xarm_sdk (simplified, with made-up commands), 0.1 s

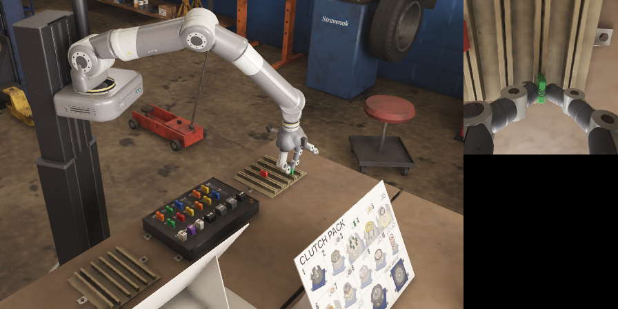R 720 161 48, 5 10 -99, 44 89 11, 6, tips 0 -15 176, 30 124 157, 0 14 178, -30 125 157. Base. Camera 878 -1318 983, -21 83 -52, 97 26 2
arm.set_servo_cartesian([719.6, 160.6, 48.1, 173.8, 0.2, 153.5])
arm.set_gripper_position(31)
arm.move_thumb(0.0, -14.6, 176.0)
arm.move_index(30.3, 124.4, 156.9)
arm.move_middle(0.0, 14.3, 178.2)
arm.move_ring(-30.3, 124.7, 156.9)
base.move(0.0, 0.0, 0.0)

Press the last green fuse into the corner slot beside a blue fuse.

arm.set_servo_cartesian([719.5, 160.7, 49.1, 173.8, 0.3, 153.5])
arm.set_gripper_position(0)
arm.move_thumb(0.0, 2.8, 166.9)
arm.move_index(30.3, 117.9, 162.4)
arm.move_middle(0.0, -14.2, 162.6)
arm.move_ring(-30.3, 119.2, 161.5)
